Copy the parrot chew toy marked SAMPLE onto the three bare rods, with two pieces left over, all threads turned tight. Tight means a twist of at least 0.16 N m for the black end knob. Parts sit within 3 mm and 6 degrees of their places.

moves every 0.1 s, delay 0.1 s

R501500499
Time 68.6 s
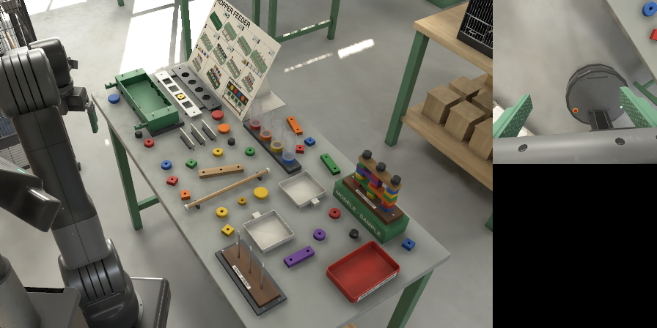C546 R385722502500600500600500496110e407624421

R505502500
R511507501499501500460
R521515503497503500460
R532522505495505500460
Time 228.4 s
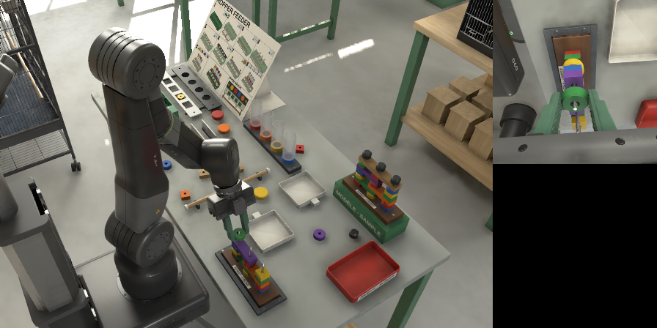C546 R497757440518594471585500553033e451621434

R500509500500500500510
R500504500
hold
hold
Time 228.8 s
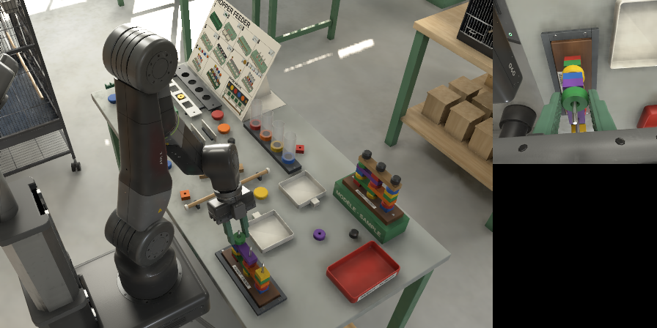C546 R497760440518594471585500553041e453622438

hold
hold
R498491502
R497482505500501500500
R497474506500505500500
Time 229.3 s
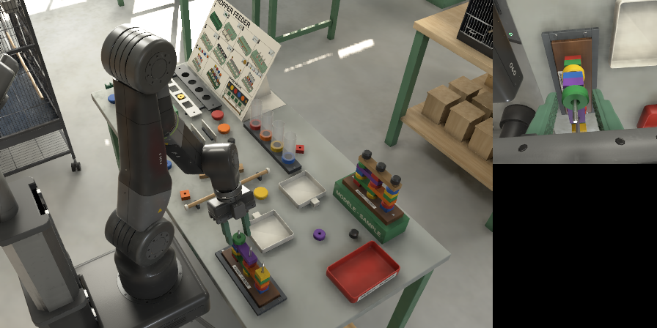C546 R497757441518594471585500553043e449621433

R500470509500510500500
R507479520500516500500
R514491532500520500500
R519498540499522501500
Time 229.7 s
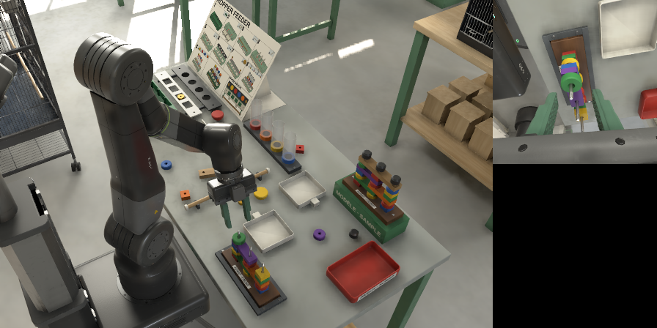C546 R498747447513594468593500536043e448621432

R521500543500523501500
R521500543500523500500
R520500543500522500500
R520500544500522500500
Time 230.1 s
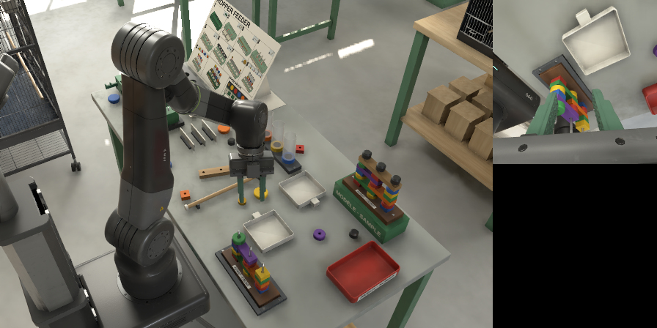C546 R508747466500594465600500502043e460625449

R521500544500522500500
R521500543500522500500
R520500543501522499500
R520500544501522499500
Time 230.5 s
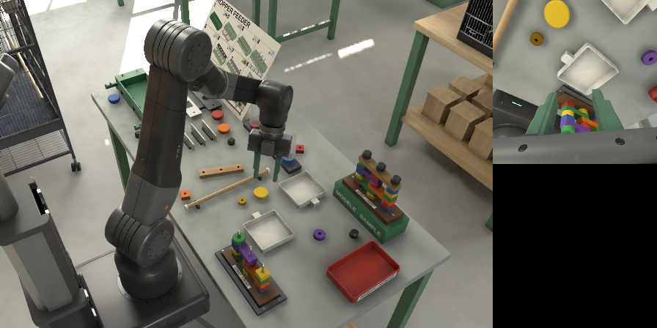C546 R516747484490594466596500473043e469631459

R520500544500522500500
R521500544500522500500
R521499544501522500500
R520499544501523500500
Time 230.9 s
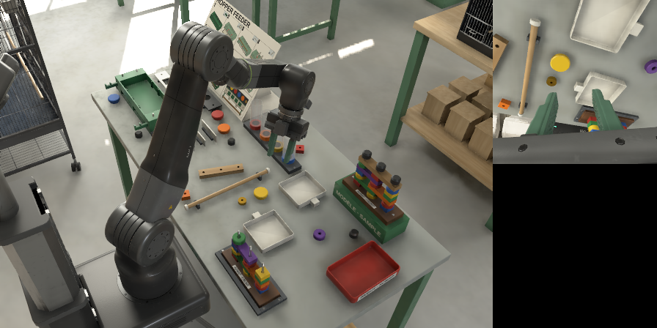C546 R527747506479594472579500438043e481642474

R520500544501523500500
R521500544500522500500
R521500544500522500500
R520502543501522500500
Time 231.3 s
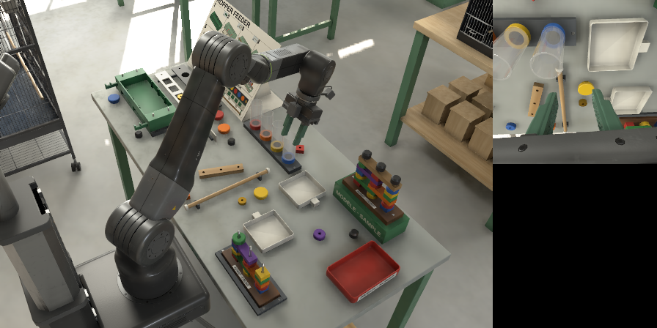C546 R535747524471594480556500417043e488652481

R518505539501522500500
R516511533501522500500
R513519527501523499500
R509527520501523499500
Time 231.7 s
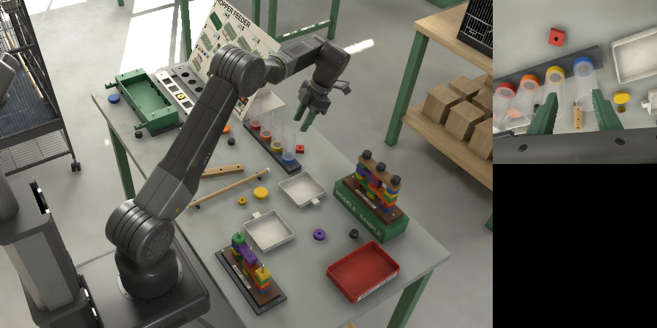C546 R544750542466594491525500403043e496665490

R506533514501521500500
R503537507501516500500
R501537502500510500500
R500528500
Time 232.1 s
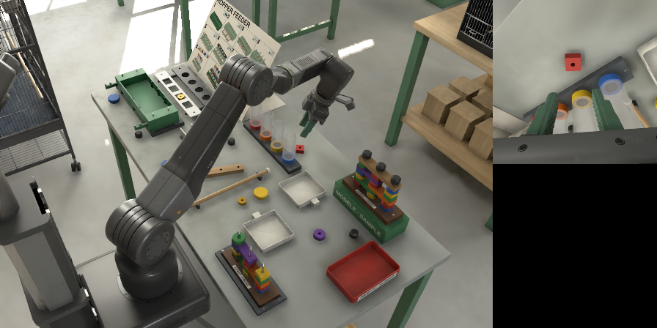C546 R547764549465594502495500400043e501673493

R499517499501501499500
R499507498
hold
R500499499500500500500
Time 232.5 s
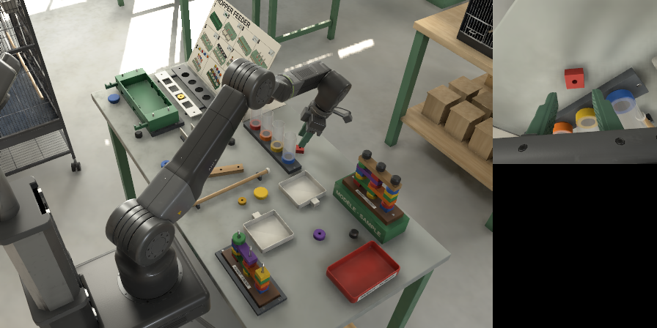C546 R547773549466594503491500400043e502676494

hold
R500500499
R499505499
R499512499
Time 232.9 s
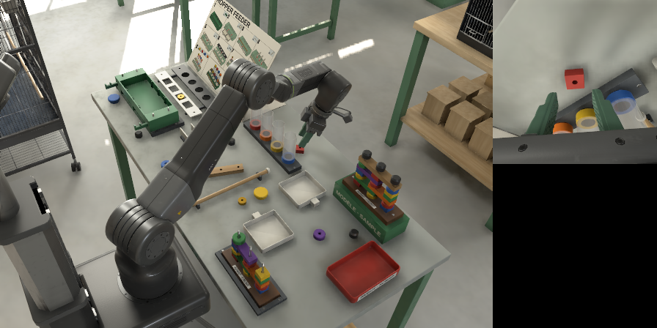C546 R547773549466594503491500400043e502677494

R499517498
R499518498
R499515499
R499511499
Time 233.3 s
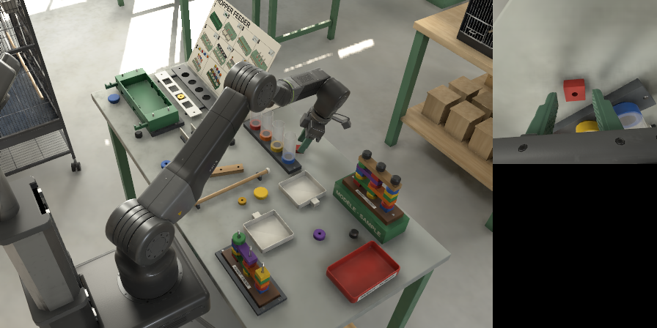C546 R547781549466594503491500400043e503681496

hold
R500501499
R500499499
R500499499500500500460
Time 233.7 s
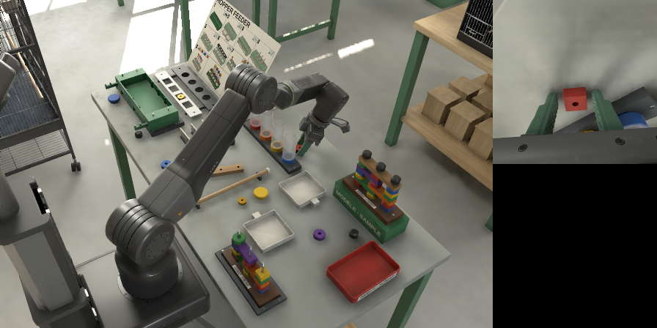C546 R547783549466594503491500400043e503682496

R499499499500500500460
R499499499500500500460
hold
R500499499500500500474
hold
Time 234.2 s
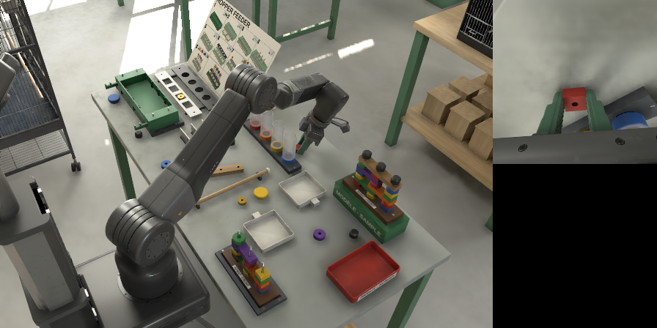C546 R547783549466594503491500400026e503682496

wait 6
R499498498
R499498497
hold
hold
